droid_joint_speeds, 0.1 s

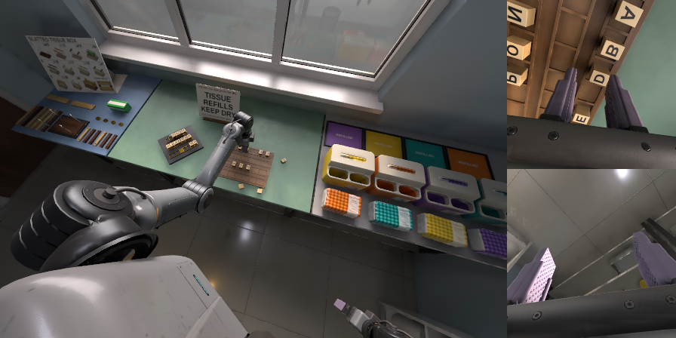R joints 8 71 -40 118 -71 -31 121, 280 -370 887, 0 0 -100, 0 100 0, 94. L joints 18 6 21 76 -11 -95 -62, 512 413 865, 0 0 -100, 78 63 1, 36. Torso joints 543. Base. Head 45 66. Camera 202 42 1653, 29 29 -91, 71 -71 0

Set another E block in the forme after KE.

[0.00, 0.00, 0.00, 0.00, 0.00, 0.00, 0.00, 0.00, 0.31, -0.03, -0.37, -0.42, -0.09, 0.14, -0.02, 0.62, 0.000, 0.000, 0.000, 0.00, 0.00, 0.00]
